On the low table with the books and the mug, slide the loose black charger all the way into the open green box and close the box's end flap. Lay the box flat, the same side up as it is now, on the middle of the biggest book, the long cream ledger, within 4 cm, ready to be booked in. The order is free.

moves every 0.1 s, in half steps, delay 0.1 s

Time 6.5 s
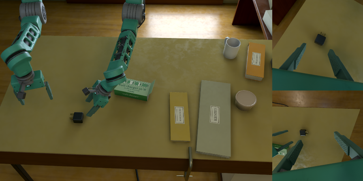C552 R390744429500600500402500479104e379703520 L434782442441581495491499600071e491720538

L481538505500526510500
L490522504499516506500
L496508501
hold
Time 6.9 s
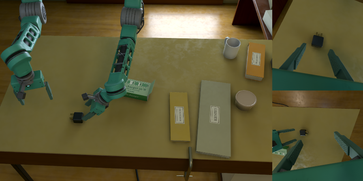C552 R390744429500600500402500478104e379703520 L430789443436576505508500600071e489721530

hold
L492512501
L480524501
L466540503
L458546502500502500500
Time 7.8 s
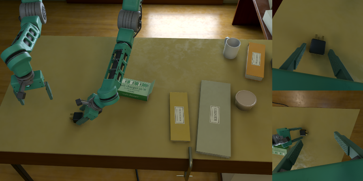C552 R390743429500600500402500479104e379703520 L420801443436576506509500600071e486721525

L492508501
L498504500
hold
hold
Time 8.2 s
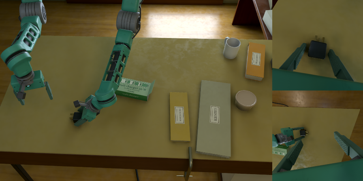C552 R390744429500600500402500478104e379703520 L419803444436576506509500600071e485721524

hold
L500500500500500500467
hold
hold
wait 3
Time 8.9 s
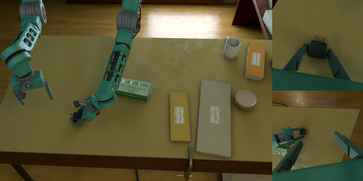C552 R390744429500600500402500479104e379703520 L419803444436576506509500600054e485721524

hold
hold
hold
hold
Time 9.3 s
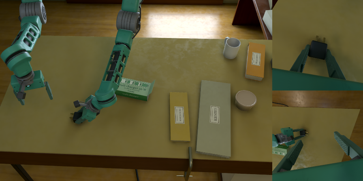C552 R390744429500600500402500479104e379703520 L419803444436576506509500600046e485721524

L500492500
L500482500
L500460498
L500438500
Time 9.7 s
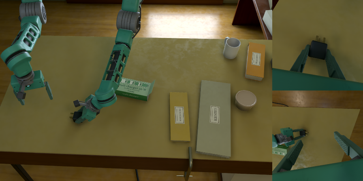C552 R390744429500600500402500479104e379703520 L419801444436577506509500600046e485721525

L500422500
L500418500
L500428500
L500446498
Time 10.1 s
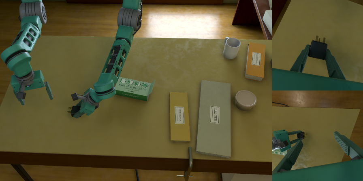C552 R390744429500600500402500478104e379703520 L419786444436577505509500600046e487720529

L500468500
hold
hold
L498500500
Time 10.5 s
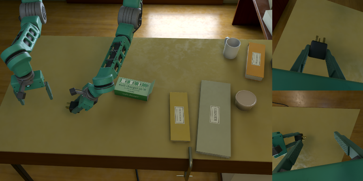C552 R390743429500600500402500479104e379703520 L419780443436577506509500600046e487719530

hold
hold
hold
R505500503500498500500 L508500501
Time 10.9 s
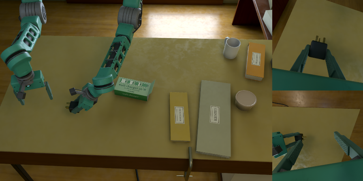C552 R390744429500600500402500479104e379703520 L418780443436576506509500600046e487719529

R512500510500496500500 L518498501500498500500
R530502522500490500500 L541494502500494500500
R548504533500482500500 L563490504500490500500
R566508548500476500500 L588490507500488500500
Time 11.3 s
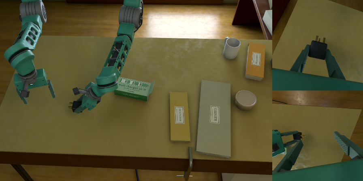C552 R394744431500600500403500474104e379703522 L423779444436576504507500600046e488719531

R578510559500472500500 L604488508500484500500
R585514564500468500500 L614486507500484500500
R589518565500466500500 L621486508500482500500
R589522563502466500500e486504524 L620488506500482500500
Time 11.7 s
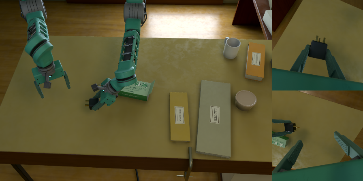C552 R409746443500600500410499455104e378705529 L444777445435576497496500600046e492720540

R589526565502468500500e484502517 L621490508502482500500e509502531
R587528563502468498500e485504510 L618490506502484500500
R587534565500468498500 L621492508500484498500
R589536565500466498500 L622490505500482498500
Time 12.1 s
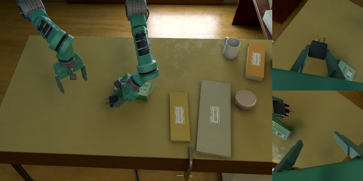C552 R426751455500600500423500437104e375706532 L467775446436576490484500599046e494721546

R591542565500466500500 L623492507500482500500
R589548565502468500500 L620494506500482500500
R589550563502468500500 L620494506500482500500
R587554563500468498500 L620494506500482498500
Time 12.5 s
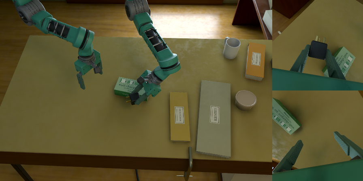C552 R443760468499600500439499421104e373709531 L491773448438576482472500596046e495720547

R587558563500468498500e517514481 L621496508502482498500
R587562563502468498500 L619498508502484500500
R584564562502468498500 L616498506500484500500
R577558553500472498500 L602498504500486498500
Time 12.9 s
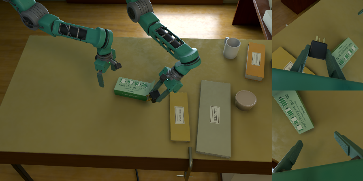C552 R460771481499600500457500410104e377712527 L515773449440576475461499592046e499719544

R562548545500478498500 L584498505500486498500
R541532530502484498500 L553500504
R521520515 L531500501500496500500
R509508503500496500500 L512500500500498500500
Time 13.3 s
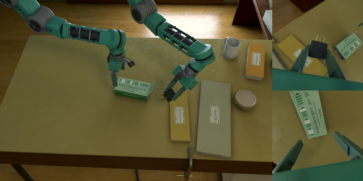C552 R472780489500600500471500404104e384715524 L530772450443577471454500589046e504718540

L504500499
R500500500500500500500
hold
hold
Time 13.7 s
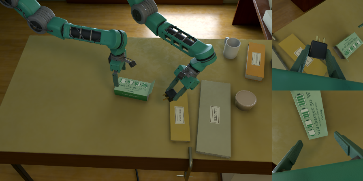C552 R472780489500600500472500404104e384715524 L531773450443577470454500589046e504718540

hold
R510510496
R523522494
R541538490
R552550486
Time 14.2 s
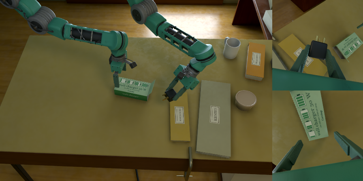C552 R473782489499600500471500404104e386715523 L530773450443577470454500589046e504718540

R547562487
R533568489
R516566496
R504558499
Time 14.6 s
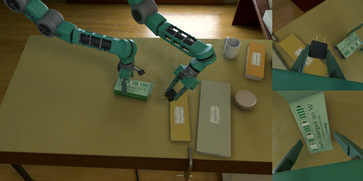C552 R482793486499600500472500404104e395717520 L531772450443577470454500589046e504718540

R500542500
R500526500
R500512498
hold
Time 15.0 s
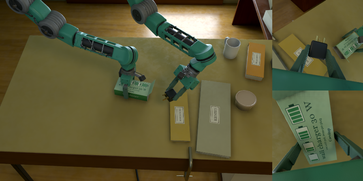C552 R483802486499600500471500404104e397718519 L531772450443577470454500589046e504718540

hold
hold
R500500500500500500480
hold
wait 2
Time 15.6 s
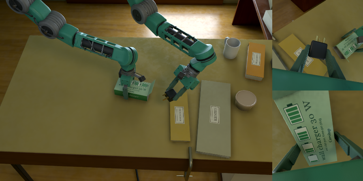C552 R483803486500600500471500404104e397719519 L531772450443577470454500589046e504718540

hold
hold
hold
hold
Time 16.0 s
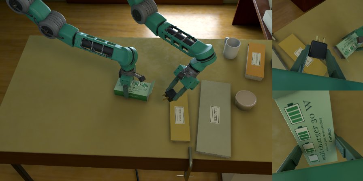C552 R483803486500600500471500404086e397719519 L531772450443577470454500589046e504718540

R502494500500500500497
R502482500
R502460500
R500438500
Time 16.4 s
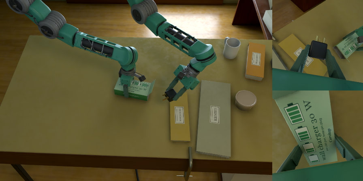C552 R483801486500600500471500404086e396718519 L531772450443577470454500589046e504718540

R498424500
R498418500500500500500e492480503 Le500502500
R500428500e496480503 Le500504500
R500446500e500484500 Le500504500
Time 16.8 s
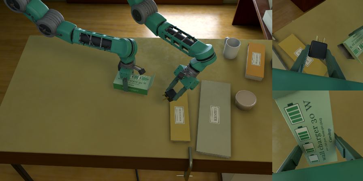C552 R483786486500600500472500404086e394715520 L531772450443577470454500589046e504718540

R500470500
R500486500
hold
hold
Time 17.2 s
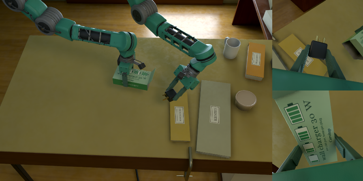C552 R483780486500600500471500404086e394714520 L531773450443577470454500589046e504719540

B500500501
B502501506
B506504515
R502500500 B510508525
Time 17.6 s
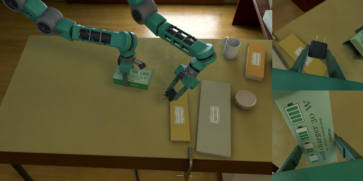C552 R483781486500600500473500404086e395714519 L532773451443577470453500588046e504719540

B514511536
B518514546
B521517555
B524519562
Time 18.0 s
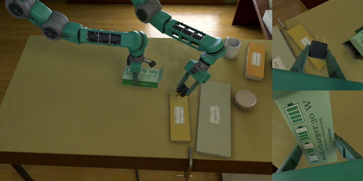C552 R496781487500600500484500401086e403714511 L548773458447577463443500582046e509719543

B527521569
B528523574
B529525578
B530525580
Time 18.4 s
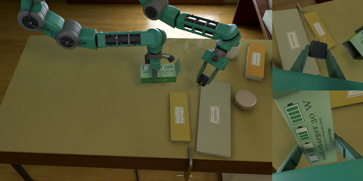C552 R520780493500600500508500400086e426714493 L578772477458576452425500566046e521719551

B530525581
B530525580
B530525579
B528523574
